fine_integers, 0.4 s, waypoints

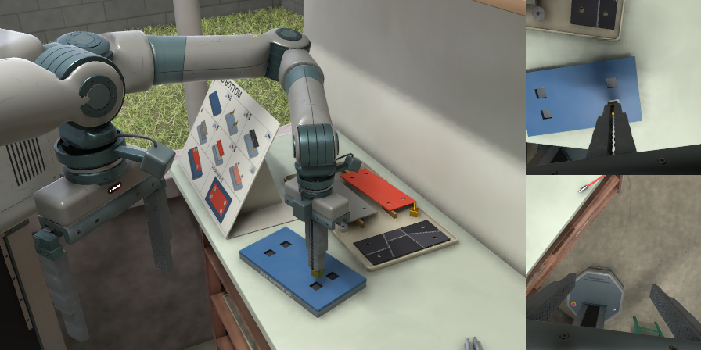R 513 -103 352, 0 0 -100, 0 -100 0, 128. L 509 359 79, 1 0 -100, 96 -29 1, 4. Camera 969 -434 809, -51 70 -50, 82 56 -5
51265,-10271,35190,31398,-14,-31,12800,50943,35893,7894,25214,18670,63,445

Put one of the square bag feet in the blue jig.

51206,-10296,35206,31405,-50,-24,12800,50859,35285,6694,25190,18641,9,0
